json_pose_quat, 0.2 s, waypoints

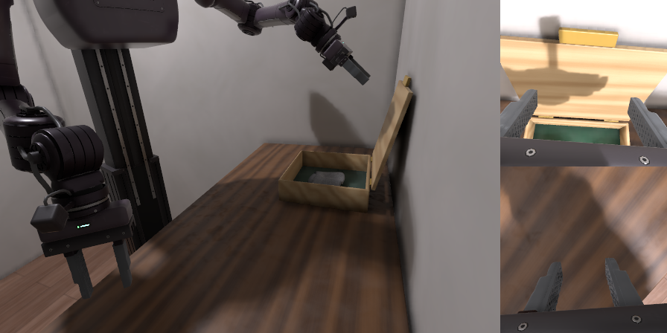R 386 -270 103, 15 -9 -99, -51 -86 0, 46. L 507 427 340, 69 21 -69, 29 -96 0, 98. Base. Camera 773 -336 403, -64 68 -37, 75 66 -8
{"right": {"position": [0.386, -0.270, 0.103], "rotation": [0.023, 0.961, -0.263, 0.083], "gripper": 0.046}, "left": {"position": [0.507, 0.427, 0.340], "rotation": [0.057, -0.911, -0.135, -0.386], "gripper": 0.098}, "base": [0.000, 0.000, 0.000]}

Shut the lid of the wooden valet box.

{"left": {"position": [0.544, 0.438, 0.363], "rotation": [0.065, -0.886, -0.131, -0.441]}}
